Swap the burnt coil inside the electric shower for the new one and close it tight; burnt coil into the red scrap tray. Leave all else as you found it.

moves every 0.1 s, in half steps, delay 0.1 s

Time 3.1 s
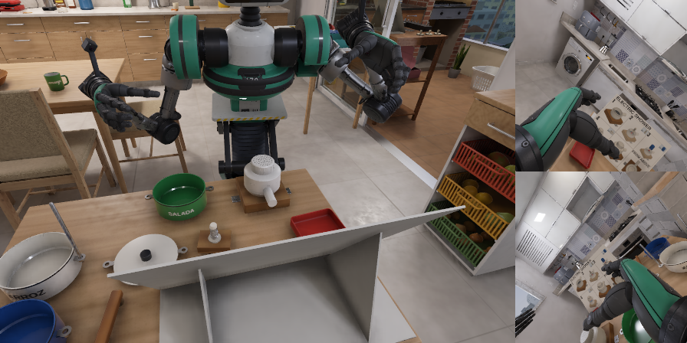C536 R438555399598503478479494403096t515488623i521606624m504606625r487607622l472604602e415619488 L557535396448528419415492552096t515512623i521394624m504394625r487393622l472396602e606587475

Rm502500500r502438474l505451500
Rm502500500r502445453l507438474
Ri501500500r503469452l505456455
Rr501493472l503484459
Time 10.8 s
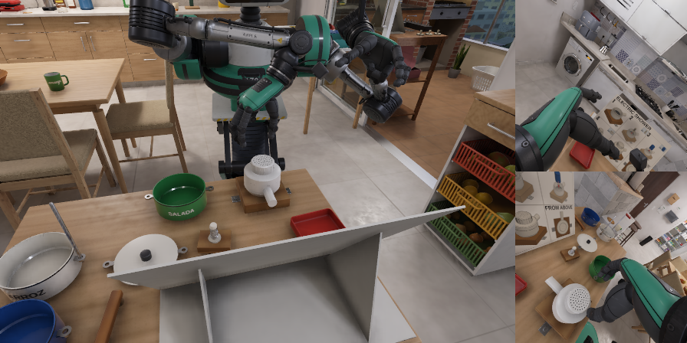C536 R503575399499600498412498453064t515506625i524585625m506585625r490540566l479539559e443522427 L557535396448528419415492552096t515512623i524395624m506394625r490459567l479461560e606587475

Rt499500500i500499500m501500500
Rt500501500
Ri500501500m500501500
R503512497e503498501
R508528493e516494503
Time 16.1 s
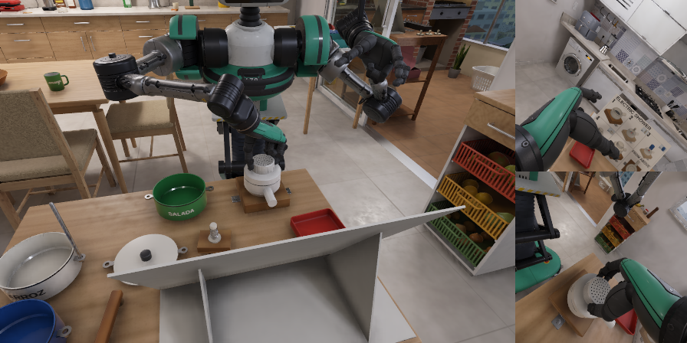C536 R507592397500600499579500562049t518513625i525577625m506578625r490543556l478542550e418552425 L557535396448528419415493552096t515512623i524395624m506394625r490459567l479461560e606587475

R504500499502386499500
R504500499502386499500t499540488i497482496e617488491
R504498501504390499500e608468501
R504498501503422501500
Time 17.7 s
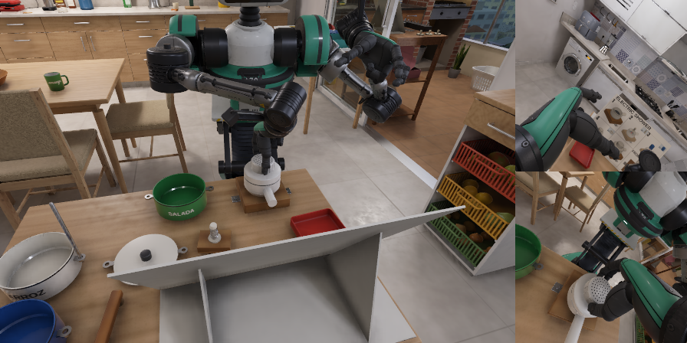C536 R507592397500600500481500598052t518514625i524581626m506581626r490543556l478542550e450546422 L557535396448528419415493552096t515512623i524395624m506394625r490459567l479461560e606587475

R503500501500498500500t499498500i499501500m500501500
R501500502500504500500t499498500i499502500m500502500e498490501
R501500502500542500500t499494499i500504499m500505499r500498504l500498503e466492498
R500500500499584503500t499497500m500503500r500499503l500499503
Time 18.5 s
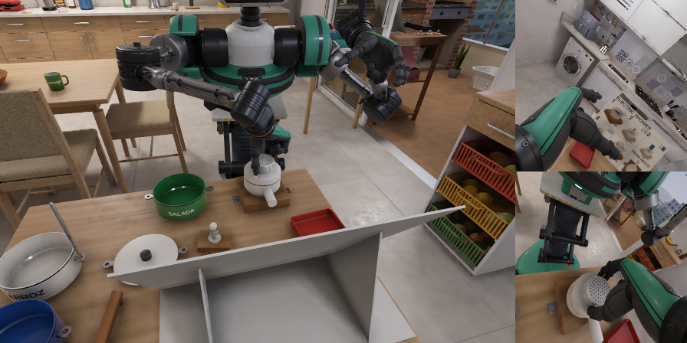C536 R507592397499600500557501582061t516509624i524585625m506584625r490541562l479539556e433545422 L557535395448528419415492552096t515512623i524395624m506394625r490459567l479461560e606587475

R501500502498612501500r500500502
R501500502498610501500e414460539
R499500503498604501500r500499501l500500502
R499498503497598499500r500499501
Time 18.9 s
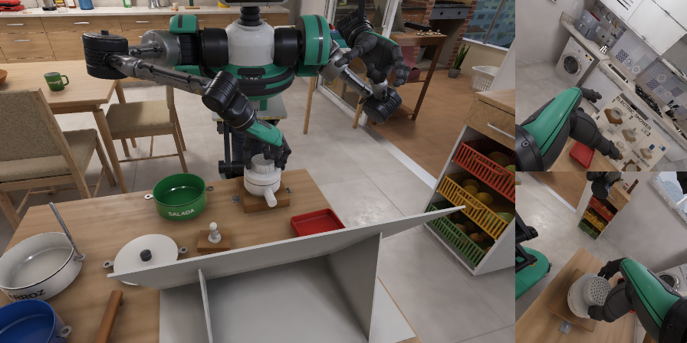C536 R507592397498600500599502517059t515509624i524584625m506583625r490541565l478539558e413540428 L557535396448528419415492552096t515512623i524395624m506394625r490459567l479461560e606587476

R501500502497590499500l501500501e476434531
R500498500497584499500r500500501
R499498498498580501500
R500498500499580503500e524450509
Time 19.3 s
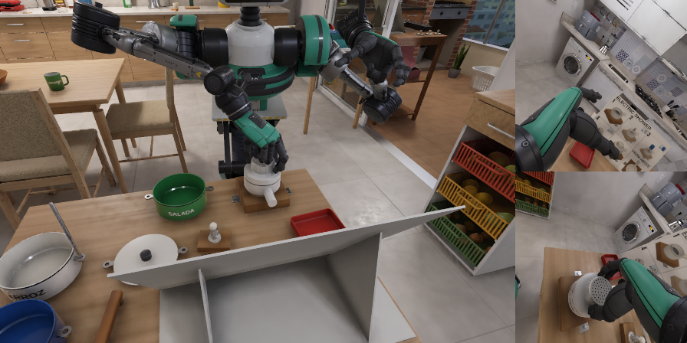C536 R507592397500600500589500454059t515510624i524584625m506583625r490540566l479540559e408526434 L557535396448528419415492552096t515512623i524395624m506394625r490459567l479461560e606587476

R500498500499580503500e523490493
R500498500496584501500e532504483
R499500498496594501500
R501498497497604503500
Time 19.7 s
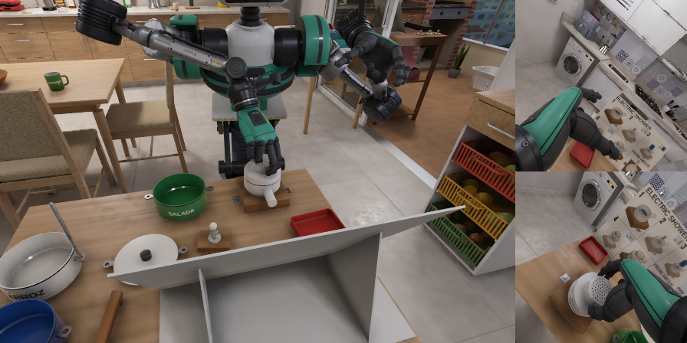C536 R507592397501600500547500412059t515510624i524584625m506583625r490540566l479540559e413521434 L557535396448528419415493552096t515512623i524395624m506394625r490459567l479461560e606587475

R502496499497610503500e601474482
R503496501497610503500
R501498502499610504500e603494487
R501498502499610504500i500497500m500497500
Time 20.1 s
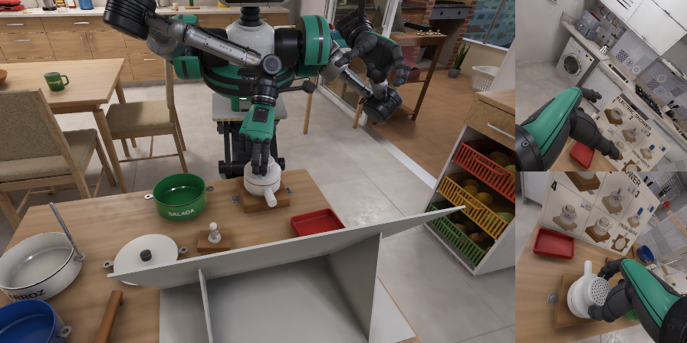C536 R508592397501600499470500404059t515510624i524584625m506583625r490540566l479540559e431517430 L557535396448528419415492552096t515512623i524395624m506394625r490459567l479461560e606587475

R501498502499610504500t501510499i500495500m500495499r500500499l500500499
R501500502501600504500t501521497i499490499m500490498r500500497l500500497e576522494
R501500504501562502500t502532494i499486499m500486497
R501498502501524502500t504537491i498483497m499483495r500500497
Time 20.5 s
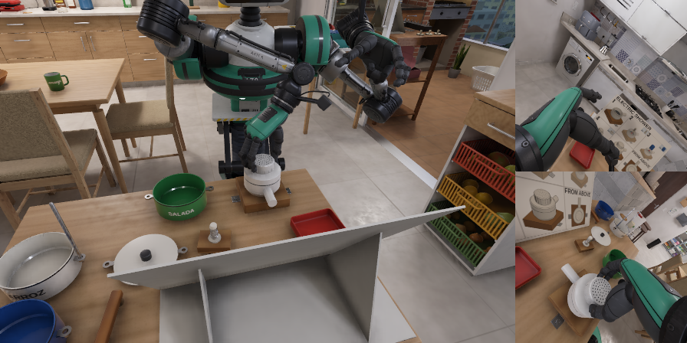C536 R508592397501600500414500450051t514514624i524579625m506580625r490540564l479540558e449520429 L557535396448528419415492552096t515512623i524395624m506394625r490459567l479461560e606587475

Rt504535491m499482495r500500497l501501498
R499500503503492501500t505537490i498480496m499479494l501501498
R499500503502454499500t504536490r500500497l501501498
R498500501502414499500t503534491i499482497m500481495r500500497l500500498
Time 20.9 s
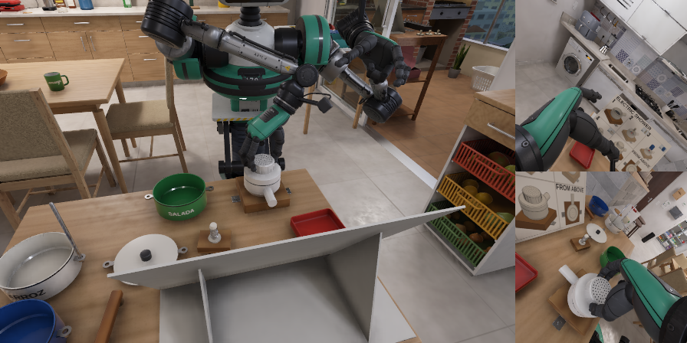C536 R508592397500600500414500448050t515515624i523579625m505580625r490540561l479540555e451521429 L557535396448528419415492552096t515512623i524395624m506394625r490459567l479461560e606587475

R498500501501394497500t502531492i499484497m501483496l500500498e423478508
R498500501501392497500t501528494i499486498m501486497r500501497l500500498
R498502501501392497500t500525495i499488498m500488497l500501498
R500502500502390499500t499522496i499490499m500490498e399510514
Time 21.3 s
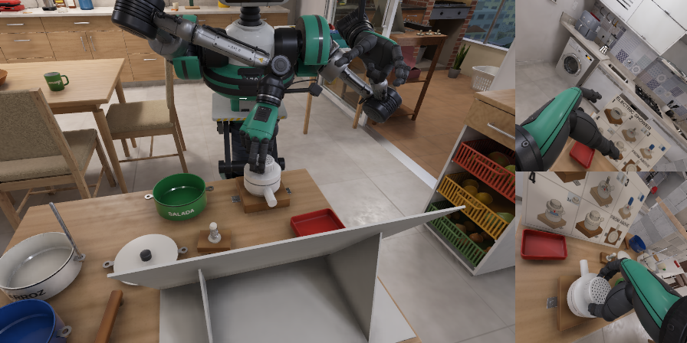C536 R508591397500600500474500404050t516514624i524579625m506579625r490541558l479541552e436517430 L557535396448528419415493552096t515512623i524395624m506394625r490459567l479461560e606587476

R500504500504390499500t499520497i499491499r499501499
R498504501503392497500t499520497m500491498e407532518
R498504501503398497500t499521496m500490498r500501499
R500504500503404497500t500527495i499488499m500488498r500501499
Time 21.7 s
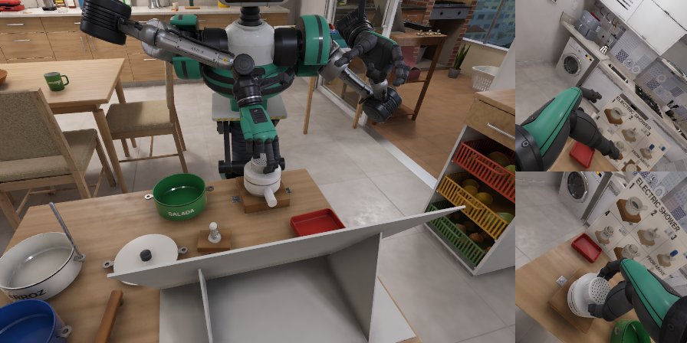C536 R507591397499600500550500414051t516513624i524579625m506579625r490542556l478542551e416521433 L557535396448528419415493552096t515512623i524395624m506394625r490459567l479461560e606587476

R500504500503410497500t500530493i499486498m500486497e461540504
R500504500503416497500t500532493i499486498m500485497
R502504499503418497500t500531493e487572485
R504504499504410499500m500486497r500501500e500604475
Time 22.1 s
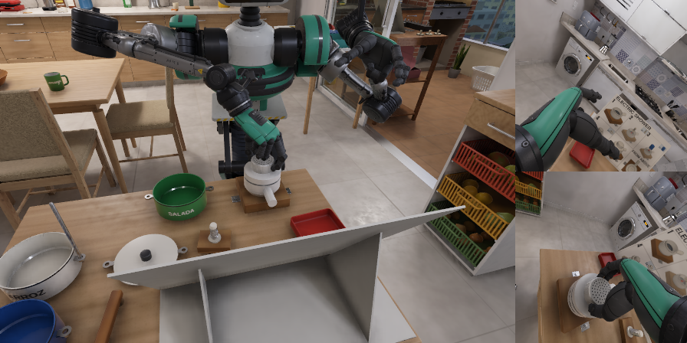C536 R507591397500600499592500461050t515513624i524578625m506579625r490542556l478542551e406529434 L557535396448528419415493552096t515512623i524395624m506394625r490459567l479461560e606587475

R502504499504402499500t500529494i499488498m500488497e526604469
R502504499506396498500t499527495i499490499m500489498
R504502499506392498500t499526495m500490498
R504502499504390499500t499525496i499491499
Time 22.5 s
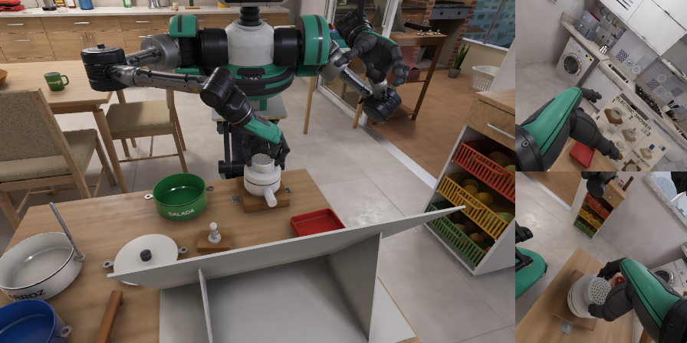C536 R507591397500600499595501530050t516513625i524578625m506578625r490543556l478542551e411548428 L557535396448528419415493552096t515512623i524395624m506394625r490459567l479461560e606587475

R504502499503390497500t498524496e603510468
R506502498504390499500t498523496m500491498e610490477
R506500498504390499500m500490498
R506500498504390499500t497526495i499489498m500489497e614486495
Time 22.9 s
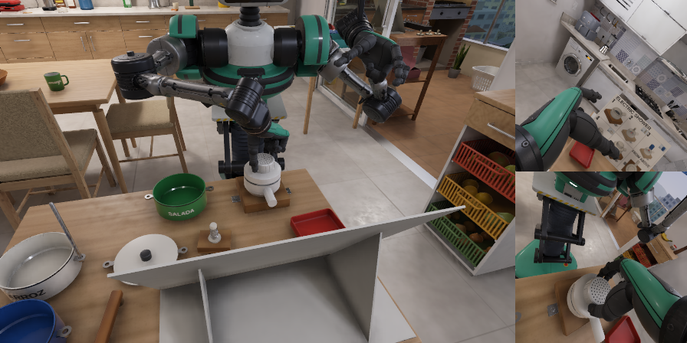C536 R507591397500600499545501589050t517513624i524578626m506579625r490543556l478542551e430550422 L557535396448528419415493552096t515512623i524395624m506394625r490459567l479461560e606587475

R506500500504392499500t497528494i499487498m500487497e604466504
R506498500503426501500t497530493i498485497m499485496
R506498500501468502500
hold
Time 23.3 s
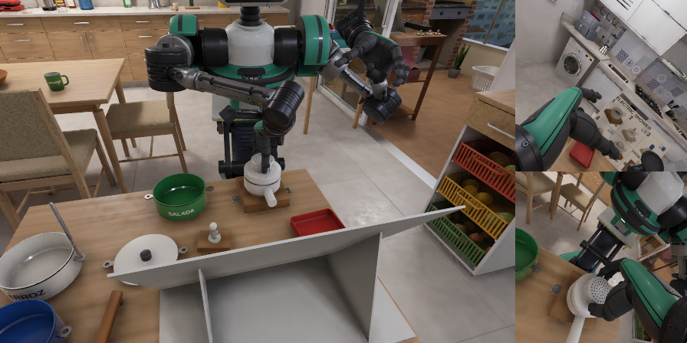C536 R507591397500600500484500599050t517515624i525579625m507580625r490543556l478542551e449545422 L557535396448528419415493552096t515512623i524395624m506394625r490459567l479461560e606587475

hold
R502500499500500500500
hold
hold
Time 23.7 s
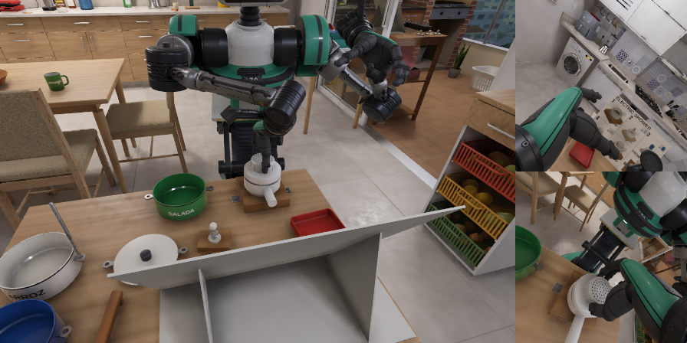C536 R506591397500600499483501598050t515515624i524579625m506580625r490543556l478542551e450545422 L557535396448528419415493552096t515512623i524395624m506394625r490459567l479461560e606587475

hold
Rt498526494i499485498m500485496
R507500502t499513498i499493499m500493498
R509500501503498501500t501500500i499500500m500499500
R509500501502496499500t500499500i500501500m500501500
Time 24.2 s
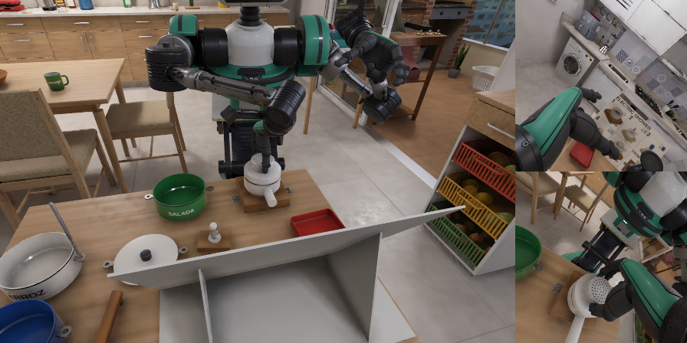C536 R506591397500600499483501598050t515515624i524579625m506580625r490543556l478542551e450545422 L557535396448528419415493552096t515512623i524395624m506394625r490459567l479461560e606587475

R507500502502504499500t499498500i500501500m500501500
R505500503500544500500t499498500i500501500m500502500
R501500502499584503500t499497500i499502500m500503500e429504496
R496500501501604502500i499503500m500502500
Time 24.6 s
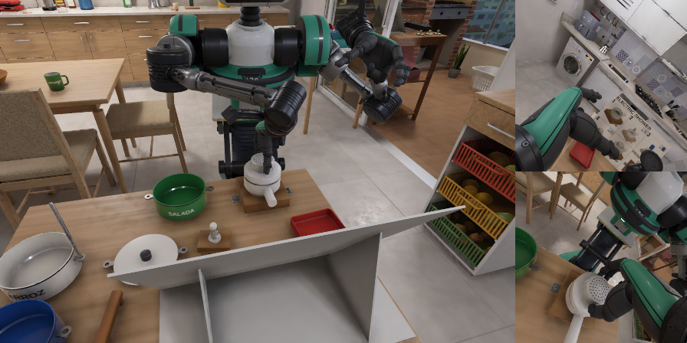C536 R508591397500600499493501600056t515512624i525583625m506582625r490543556l478542551e448546422 L557535396448528419415492552096t515512623i524395624m506394625r490459567l479461560e606587475

R496500501500610500500t500497500i500501500m499500500r500499501l500500501e389496509
R499500503500612500500t500499500m500499500r500498503
R501498504500612500500i500499500r500499503l500498505
R501500504500610500500t500501500r500498506l500499503e401480532
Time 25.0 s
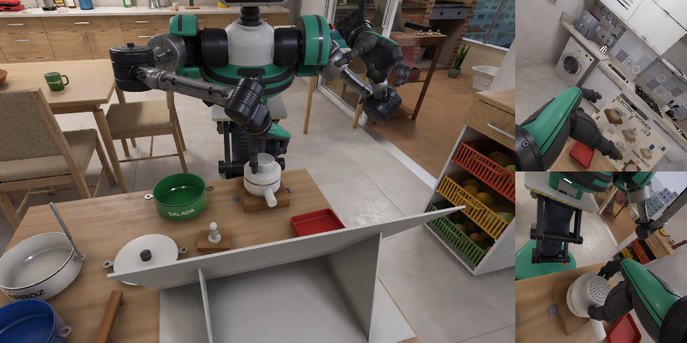C536 R507591397499600499566501575060t515509624i524584625m506584625r490542557l478542552e427545423 L557535395448528419415493552096t515512623i524395624m506394625r490459567l479461560e606587476

R501500502498610501500r500499505
R498500501498604501500r500499505l500500502
R501498502499596498500r500500502e458438533
R500498500499590498500r500500502
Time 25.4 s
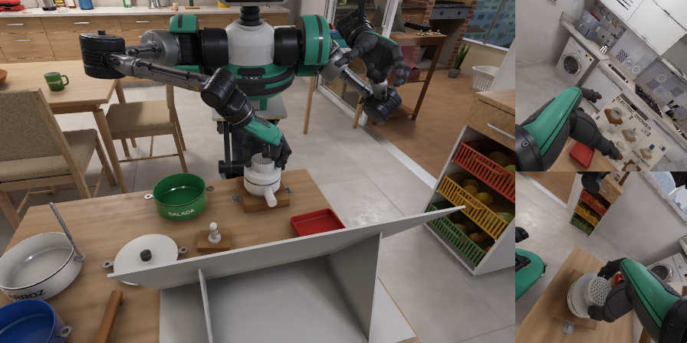C536 R507591397499600500600501507059t515509624i524584625m506584625r490540563l478540555e409539430 L557535396448528419415492552096t515512623i524395624m506394625r490459567l479461560e606587476

R500498500498584501500l501500502e502422525
R500498500498580501500
R498498501497580503500
R500500500499582503500l500499501e528474497
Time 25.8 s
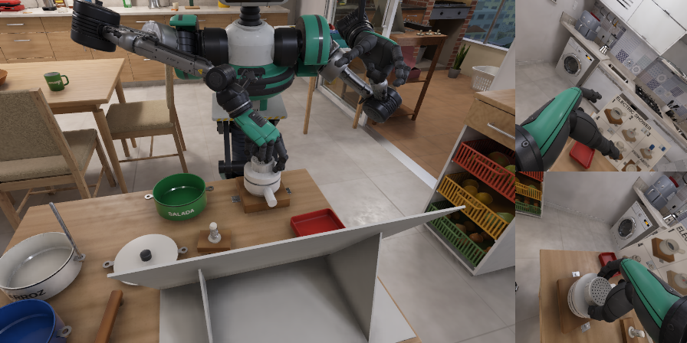C536 R507591397500600500585500448059t515509624i524584625m506584625r490540565l479540558e408524435 L557535396448528419415492552096t515512623i524395624m506394625r490459567l479461560e606587476

R499498498497588503500
R499498498497598503500
R501496497497606503500r500500501
R502498499497610503500
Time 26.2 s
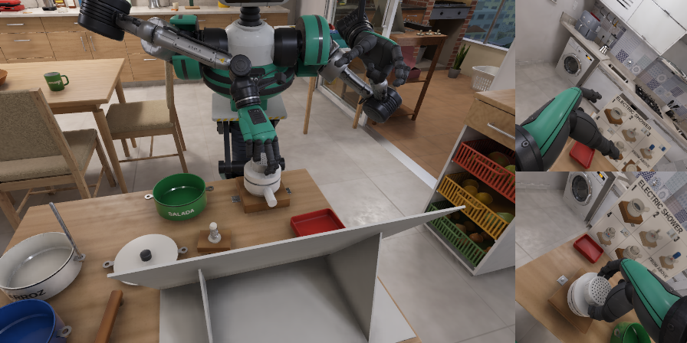C536 R507591397500600501537500407059t515510624i524584625m506584625r490540565l478539559e417518434 L557535396448528419415493552096t515512623i524395624m506394625r490459567l479461560e606587475

R500498500497610505500e607484486
R500498500497610505500
R500496500497610505500t500504500i500497500m500497500
R501498502499610504500t500507500r500500499e592520491
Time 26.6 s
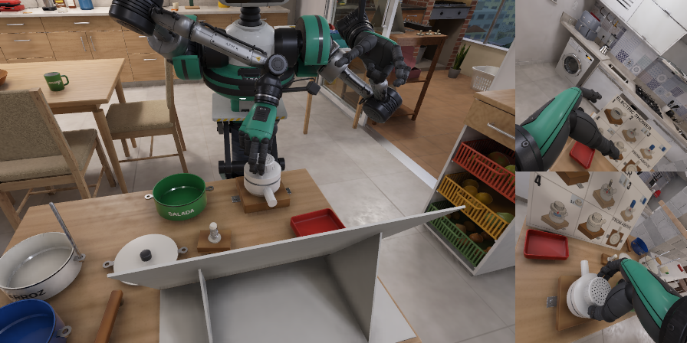C536 R507591397501600500459500409059t515510624i524584625m506584625r490540566l478539559e437515431 L557535396448528419415492552096t515512623i524395624m506394625r490459567l479461560e606587475

R501500504501596504500t501517499i499492500m500492499r500500497l501501498
R501500504501558502500t502528495i499488499m500488497
R501498502501522502500t504536491i499484497m499483495r500500497l501500497
Ri499484497r500500497l500500498
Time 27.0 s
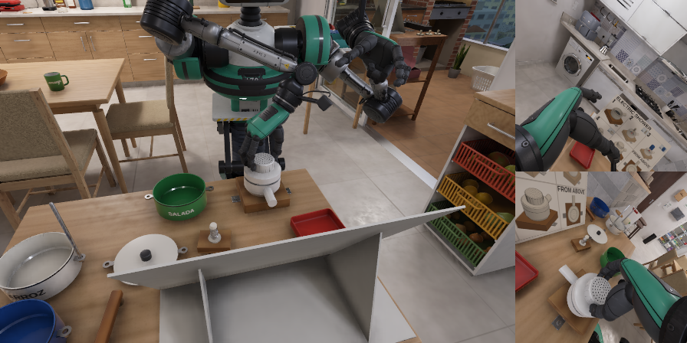C536 R508591397500600499412500452051t513514624i524580626m507581625r490540564l479540558e451519429 L557535396448528419415492552096t515512623i524395624m506394625r490459567l479461560e606587475

R498498501500490500500t505537489i498480496m499479494r500500497l500500498
R498500501502448499500t505536490i498481497r500500497l500500498e468482504
R497500499502410499500t504534491i498482497m500481495r500500497l500501498
R497500499502392499500t503530492i499484497m500484496l500501498
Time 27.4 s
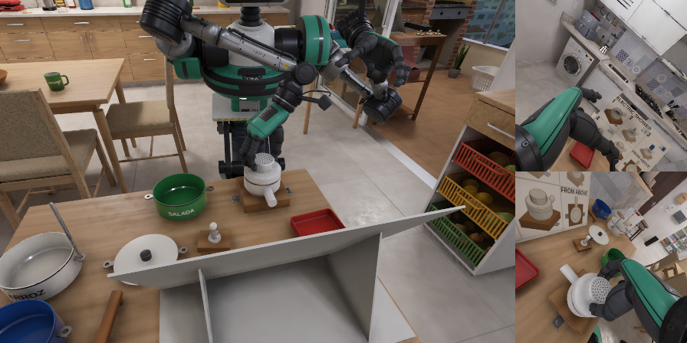C536 R508591397500600500420500441050t515515624i524579625m506580625r490540561l479540555e449518430 L557535396448528419415492552096t515512623i524395624m506394625r490459567l479461560e606587475

R497500499501390497500t501527494i499487498m500487497r500501497l500501498e409488511
R499502498503390497500t500523496i499490499m500490498l500501498
R500502500503390497500t499520497i499492499m500492498e397512514
R500502500501390497500t499518497i499493499r499501499l500501499
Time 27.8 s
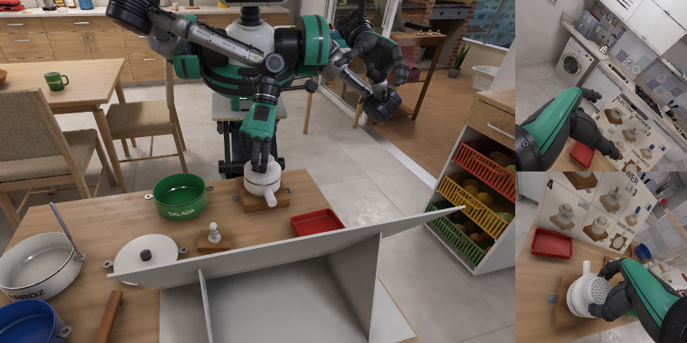C536 R508591397500600500487500401050t515513624i524578625m506579625r491541557l478541552e430516431 L557535396448528419415492552096t515512623i524395624m506394625r490459567l479461560e606587476

R500504500501392497500t499519497e411530516
R500504500503400497500t500524496i499491499m500490498r499502499
R500504500504408499500t500532493i499487498m500487497
R500504500504412499500t501536491i499485498m500485497
